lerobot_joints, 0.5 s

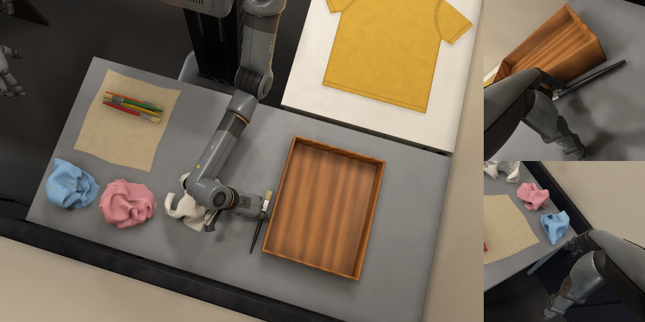R joints -19 39 28 132 64 -85 -17, 407 -409 201, 0 0 -100, 91 42 0, 96, tips 17 -13 122, 29 106 123, 6 107 125, -18 107 121. L joints 25 9 -9 66 -22 -102 109, 570 343 19, 0 1 -100, 18 -98 0, 71, tips 17 13 122, 29 -105 124, 6 -44 75, -13 -40 66. Torso joints 720. Base. Camera 647 347 1165, -19 -6 -98, -30 95 0
{"right_j1.pos": -18.7, "right_j2.pos": 38.6, "right_j3.pos": 27.8, "right_j4.pos": 132.2, "right_j5.pos": 63.7, "right_j6.pos": -85.1, "right_j7.pos": -17.2, "right_grip.pos": 100, "right_thumb_x.pos": 16.9, "right_thumb_y.pos": -12.7, "right_thumb_z.pos": 121.9, "right_index_x.pos": 29.1, "right_index_y.pos": 106.0, "right_index_z.pos": 123.5, "right_middle_x.pos": 5.6, "right_middle_y.pos": 107.0, "right_middle_z.pos": 124.6, "right_ring_x.pos": -18.0, "right_ring_y.pos": 106.8, "right_ring_z.pos": 121.1, "left_j1.pos": 25.1, "left_j2.pos": 8.6, "left_j3.pos": -8.9, "left_j4.pos": 65.7, "left_j5.pos": -22.1, "left_j6.pos": -101.8, "left_j7.pos": 109.1, "left_grip.pos": 74, "left_thumb_x.pos": 16.6, "left_thumb_y.pos": 12.6, "left_thumb_z.pos": 121.9, "left_index_x.pos": 29.0, "left_index_y.pos": -105.2, "left_index_z.pos": 123.8, "left_middle_x.pos": 5.6, "left_middle_y.pos": -43.9, "left_middle_z.pos": 74.7, "left_ring_x.pos": -13.1, "left_ring_y.pos": -40.5, "left_ring_z.pos": 66.4, "t1.pos": 720.2, "forward.pos": 0.0, "left.pos": 0.0, "turn_left.pos": 0.0}

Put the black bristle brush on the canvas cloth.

{"right_j1.pos": -18.7, "right_j2.pos": 38.6, "right_j3.pos": 27.8, "right_j4.pos": 132.2, "right_j5.pos": 63.7, "right_j6.pos": -85.1, "right_j7.pos": -17.2, "right_grip.pos": 100, "right_thumb_x.pos": 16.8, "right_thumb_y.pos": -12.7, "right_thumb_z.pos": 121.9, "right_index_x.pos": 29.1, "right_index_y.pos": 105.9, "right_index_z.pos": 123.5, "right_middle_x.pos": 5.6, "right_middle_y.pos": 107.0, "right_middle_z.pos": 124.6, "right_ring_x.pos": -18.0, "right_ring_y.pos": 106.8, "right_ring_z.pos": 121.1, "left_j1.pos": 25.1, "left_j2.pos": 8.5, "left_j3.pos": -9.0, "left_j4.pos": 65.3, "left_j5.pos": -22.1, "left_j6.pos": -101.5, "left_j7.pos": 109.3, "left_grip.pos": 74, "left_thumb_x.pos": 16.8, "left_thumb_y.pos": 12.2, "left_thumb_z.pos": 121.7, "left_index_x.pos": 28.6, "left_index_y.pos": -105.1, "left_index_z.pos": 123.9, "left_middle_x.pos": 5.6, "left_middle_y.pos": -43.9, "left_middle_z.pos": 74.2, "left_ring_x.pos": -13.2, "left_ring_y.pos": -40.5, "left_ring_z.pos": 66.5, "t1.pos": 720.2, "forward.pos": 0.0, "left.pos": 0.0, "turn_left.pos": 0.0}
